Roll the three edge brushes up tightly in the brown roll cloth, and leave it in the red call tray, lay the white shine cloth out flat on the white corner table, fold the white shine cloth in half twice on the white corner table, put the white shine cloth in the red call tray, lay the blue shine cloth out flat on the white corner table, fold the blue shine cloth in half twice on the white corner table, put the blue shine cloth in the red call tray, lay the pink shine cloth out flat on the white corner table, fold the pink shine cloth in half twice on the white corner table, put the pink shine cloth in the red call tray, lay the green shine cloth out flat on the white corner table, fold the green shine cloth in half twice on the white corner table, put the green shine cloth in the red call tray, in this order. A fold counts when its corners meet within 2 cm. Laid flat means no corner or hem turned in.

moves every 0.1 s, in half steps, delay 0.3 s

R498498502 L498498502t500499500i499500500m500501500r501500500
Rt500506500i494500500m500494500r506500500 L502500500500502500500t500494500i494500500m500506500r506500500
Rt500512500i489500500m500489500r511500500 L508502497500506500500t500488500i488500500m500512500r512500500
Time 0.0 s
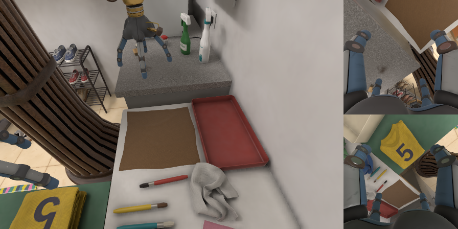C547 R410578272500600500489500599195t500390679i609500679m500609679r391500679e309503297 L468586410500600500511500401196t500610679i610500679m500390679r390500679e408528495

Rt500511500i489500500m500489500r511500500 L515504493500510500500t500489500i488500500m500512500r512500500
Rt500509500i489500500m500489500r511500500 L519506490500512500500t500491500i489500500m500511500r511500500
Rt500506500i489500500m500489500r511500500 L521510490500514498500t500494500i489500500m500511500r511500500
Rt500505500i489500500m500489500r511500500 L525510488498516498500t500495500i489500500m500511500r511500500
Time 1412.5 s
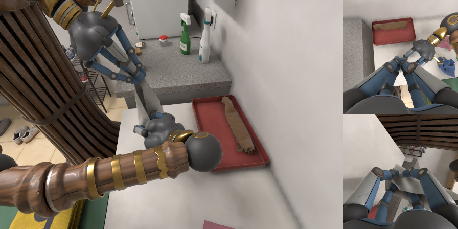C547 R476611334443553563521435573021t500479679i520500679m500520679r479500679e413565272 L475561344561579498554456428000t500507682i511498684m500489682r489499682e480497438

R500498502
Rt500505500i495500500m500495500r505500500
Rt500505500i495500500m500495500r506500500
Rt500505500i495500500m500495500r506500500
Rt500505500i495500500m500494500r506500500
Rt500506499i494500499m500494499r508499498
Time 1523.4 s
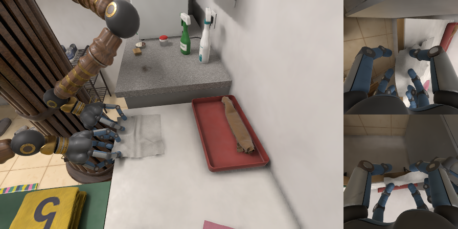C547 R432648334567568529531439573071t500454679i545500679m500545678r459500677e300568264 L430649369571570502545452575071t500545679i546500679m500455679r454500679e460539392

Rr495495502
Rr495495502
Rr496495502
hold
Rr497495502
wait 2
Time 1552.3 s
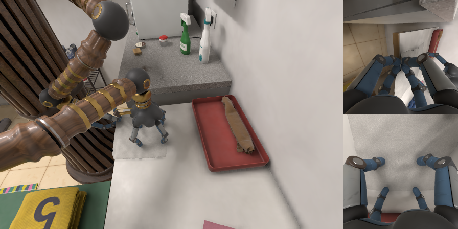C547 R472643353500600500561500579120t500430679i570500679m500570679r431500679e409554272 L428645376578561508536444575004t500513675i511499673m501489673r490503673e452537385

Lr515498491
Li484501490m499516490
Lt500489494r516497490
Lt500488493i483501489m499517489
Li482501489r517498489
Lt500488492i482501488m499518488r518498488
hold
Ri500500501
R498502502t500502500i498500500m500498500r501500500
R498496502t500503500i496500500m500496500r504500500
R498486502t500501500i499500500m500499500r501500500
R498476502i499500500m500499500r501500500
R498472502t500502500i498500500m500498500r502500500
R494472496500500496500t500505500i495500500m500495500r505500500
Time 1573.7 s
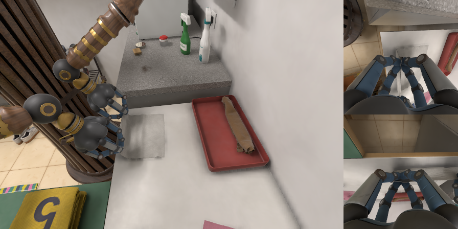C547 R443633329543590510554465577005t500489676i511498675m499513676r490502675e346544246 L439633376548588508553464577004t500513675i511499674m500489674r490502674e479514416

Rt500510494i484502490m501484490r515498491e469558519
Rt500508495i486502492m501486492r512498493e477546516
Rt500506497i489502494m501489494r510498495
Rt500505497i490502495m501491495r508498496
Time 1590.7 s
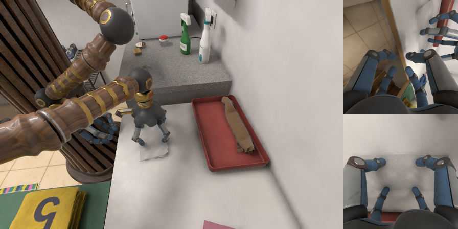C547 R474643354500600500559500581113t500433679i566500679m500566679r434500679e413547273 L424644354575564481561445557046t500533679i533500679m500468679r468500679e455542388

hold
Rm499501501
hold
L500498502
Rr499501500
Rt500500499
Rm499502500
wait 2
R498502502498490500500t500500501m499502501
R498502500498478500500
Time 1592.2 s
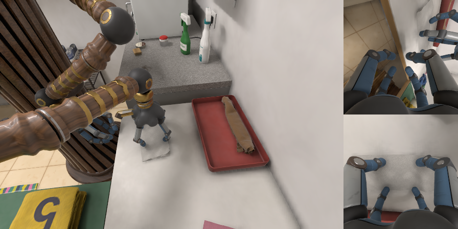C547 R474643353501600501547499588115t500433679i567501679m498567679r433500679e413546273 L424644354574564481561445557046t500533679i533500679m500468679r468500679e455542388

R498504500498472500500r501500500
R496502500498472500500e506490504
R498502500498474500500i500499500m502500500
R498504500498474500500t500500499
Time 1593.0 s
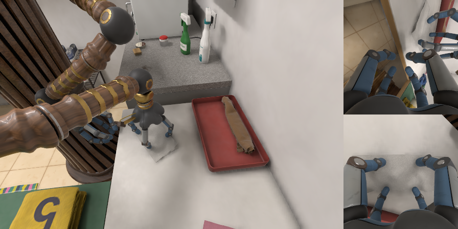C547 R474643353500600500509500600114t500433678i567500679m500567679r433500679e414542273 L424644354574564481561445557046t500533679i533500679m500468679r468500679e455542388

R488504499498472500500e500492498
R488502499498472500500i500501500
R488502499498472500500m502499500
R488504499498472500500
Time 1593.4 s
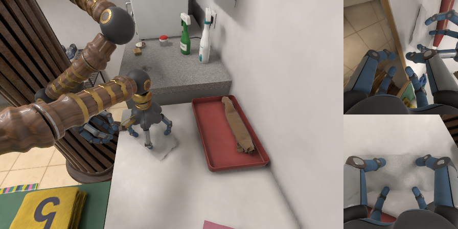C547 R472643352500600501489499599114t500433678i567499679m500567679r433500679e414539272 L424644354574564481561445557046t500533679i533500679m500468679r468500679e455542388

R488502499498474500500
R488502499498474500500
R490502499498472500500t500500501i500499501
R490502499498472500500r499500500
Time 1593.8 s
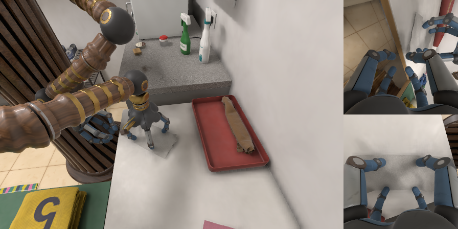C547 R469643352500600501469499595113t500433678i567501678m501566679r433500679e413538271 L424644354574564481561445557046t500533679i533500679m500468679r468500679e455542388

R488502499498474500500e504488502
R488502499498474500500
R488502499498472500500
R488502499498472500500m500501501r500501500
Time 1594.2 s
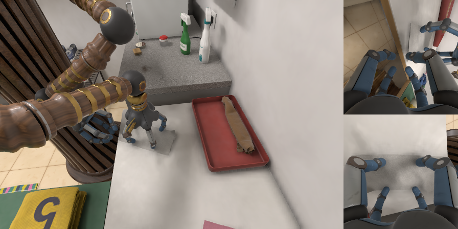C547 R468643351499600500451499587113t500433679i566500679m501566679r433500679e413535270 L424644354574564481561445557046t500533679i533500679m500468679r468500679e455542388

R488502499500474500500
R488504499500474500500
R488504499498472500500i501499500
R488504499498474500500
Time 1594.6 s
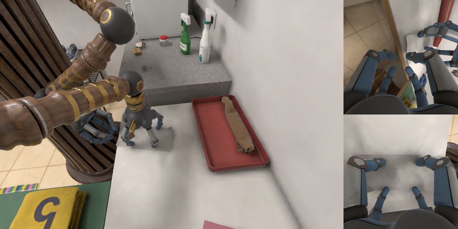C547 R465643350499600500434499575114t500433679i566500679m500567679r433500679e413533270 L424644354574564481561445557046t500533679i533500679m500468679r468500679e455542388

R488504499498484500500m501501500
R488504499r501500501
R488504497e498498498
R488502497i500500499e496494494
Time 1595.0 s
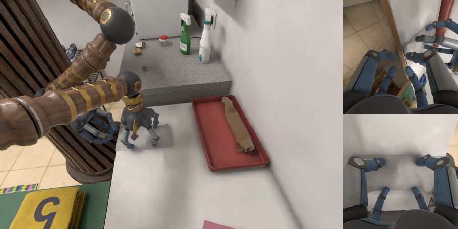C547 R463643350499600500423499563114t500433679i567499679m500567679r433500679e413532269 L424644354574564481561445557046t500533679i533500679m500468679r468500679e455542388

R488504499t500500499i500501499
R488504499r502501500
Ri500501500
hold
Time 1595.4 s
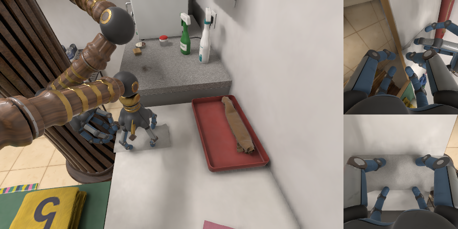C547 R462643349499600500422499563113t500433679i567499679m500566679r433499679e412531268 L424644354574564481561445557046t500533679i533500679m500468679r468500679e455542388

Rt500500501
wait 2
Rr502501499
L500500502
R496502502 L504504498
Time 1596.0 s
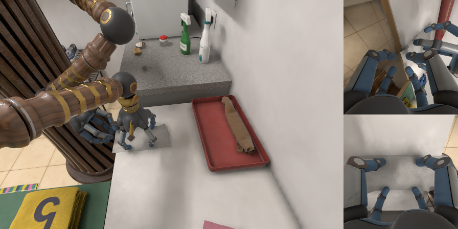C547 R461643349499600500422499563113t500433679i567500678m500567679r433500679e411531268 L424644354574564481561445557046t500533679i533500679m500468679r468500679e455542388

R494502500 L506506494e500496500
Rr499500500 L505508492e500498500
R496502502 L507508493498500502500e502496502
Rt500500499r499500501 L508508495e504498504
Rm500502500 L510504497
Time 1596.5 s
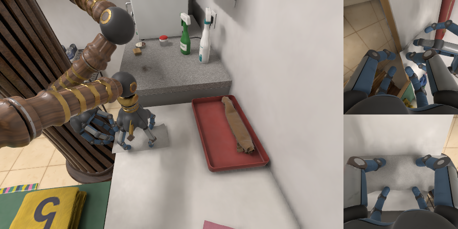C547 R460643349499600500422499563114t500433679i567500678m500567679r435501678e411531268 L425645352575564481561445557046t500533679i533500679m500468679r468500679e455542388

Rr499500501 L508502503500500500500
L508500503
L510498503
L512498503
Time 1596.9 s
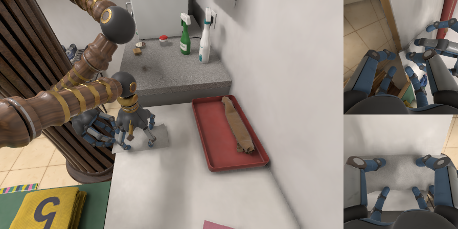C547 R460643349499600500422499563114t500433678i567500678m500567679r434500679e411531268 L427647351574564481562446558046t500533679i533500679m500468679r468500679e456542389

L510500503
Rr498500500 L508500503
L506498504
Rt500500501r498500501 Lt500499499i498500499m500503499r502500499
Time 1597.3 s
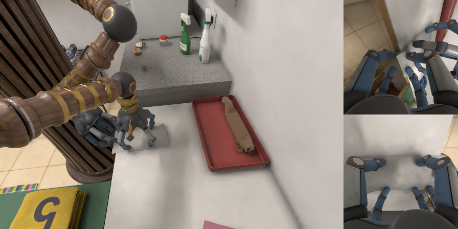C547 R460643349499600500422499563114t500433678i567500678m500567679r434500679e411531268 L430647351574564481562446557046t500533679i533500679m500468679r468500679e458541390

Rr498500501 L498496504t500495498i493500498m500508497r508500497
L498494506t500490496i486501494m500515493r514500494
L496494506t500485493i478500489m500522488r522500489
Rm500500501 L496496506t500484492i477500487m500523487r523500487
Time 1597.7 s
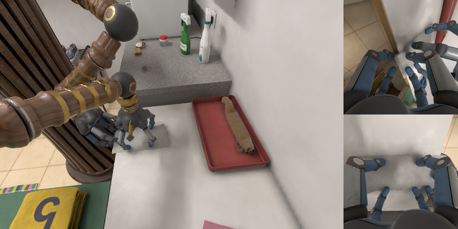C547 R460643349499600500422499563114t500433679i567500678m500567679r434500679e411531268 L431647352574564481562446557041t500531678i531500678m500470678r470500678e458540391

L496496506t500488494i484500491m500516491r516500491
Rr497500500 L496496506i491500496m499510496r511499495
L496496506t500495498
L499494508t500494497i491500495m498510495r511497494
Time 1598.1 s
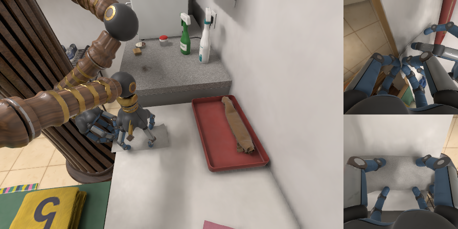C547 R460643349499600500422499563114t500434679i567500678m500567679r434500679e411531268 L430646353574564481562446557008t500516671i512500669m502489669r487502670e459540391

L499494508t500493497i490500495m498511494r512497493
L498496506
L496496506t500493497i489500494
L496496506t500492496m498512493r513497492
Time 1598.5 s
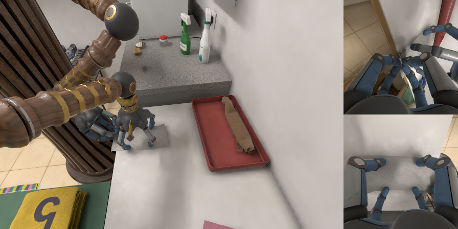C547 R460643349499600500422499563114t500434679i567500678m500567679r433500679e411531268 L430645354574564481562446557007t500515672i512500670m502489670r488503671e459540391

Rm499500499 L498496506i488500493
L496496506m498513492r514497492
Rt500499499r499500500 L496498506t500492495i487500493
Rm500499500 L496498506
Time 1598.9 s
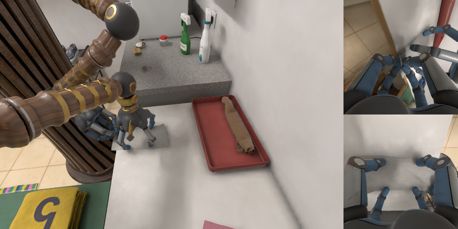C547 R460643349499600500422499563114t500434679i567500678m500567679r433500679e411531268 L430644355574564481562446557006t500515673i512500671m502489671r488503671e459540391

L496498506t500491495
Rr499500501 Lm498514492
Rt500501501 L496500504r514497491
Rm500498501 Li486500492
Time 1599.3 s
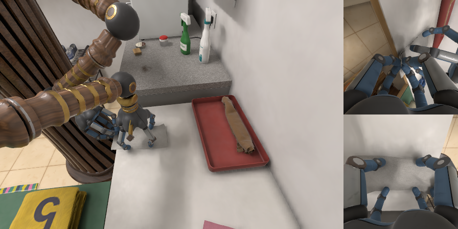C547 R460643349499600500422499563115t500433678i567500678m500568678r433500679e411531268 L429644356574564481562446557006t500515673i511500671m502489671r488503672e459540391

Lt500490495r515497491
Lm498514491
Lm498515491
Rm500498500 Lt500490494i485501491r515497491
